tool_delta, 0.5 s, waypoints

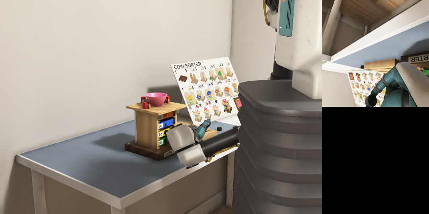R 160 407 1350, 56 -36 75, -17 83 53, 8, tips 15 30 125, 15 61 126, 7 44 66, -10 41 59, -22 41 54. Base. Camera 516, 0 24 97, 100 1 0

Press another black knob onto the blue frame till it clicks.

R477488482517451455492t501509498i501492498m500500500r500499501l500500500 B500500500
